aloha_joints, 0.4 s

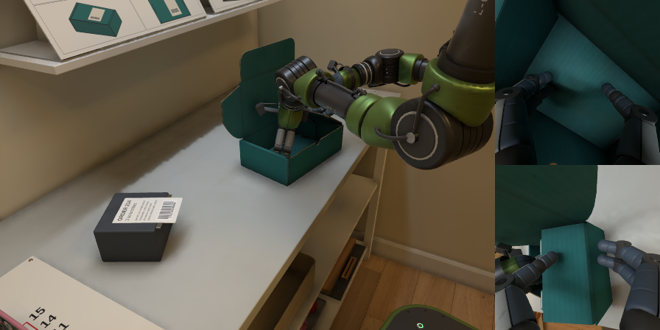R joints 4 -7 93 84 -66 61, 542 -82 871, 59 48 -66, -1 -80 -59, 55, tips 0 -36 135, 12 36 136, -12 36 136. L joints -19 4 89 21 -58 131, 532 56 801, 14 11 -98, 53 -85 -2, 73, tips 0 46 146, 12 -44 147, -12 -44 146. Torso joints 672. Base. Camera -5 747 1289, 59 -62 -51, -74 -67 -4
[-0.323, 0.062, 1.560, 0.358, -1.014, 2.289, 0.57, 0.000, 0.046, 0.146, 0.012, -0.044, 0.147, -0.012, -0.044, 0.146, 0.072, -0.120, 1.621, 1.469, -1.158, 1.060, 0.44, 0.000, -0.036, 0.135, 0.012, 0.036, 0.136, -0.012, 0.036, 0.136, 0.672, 0.000, 0.000, 0.000]

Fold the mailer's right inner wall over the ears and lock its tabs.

[-0.322, 0.060, 1.536, 0.360, -0.997, 2.277, 0.64, 0.000, 0.050, 0.145, 0.012, -0.044, 0.147, -0.012, -0.053, 0.147, -0.088, -0.127, 1.652, 1.155, -0.959, 1.118, 0.33, 0.000, -0.029, 0.129, 0.012, 0.028, 0.131, -0.012, 0.031, 0.131, 0.671, 0.000, 0.000, 0.000]
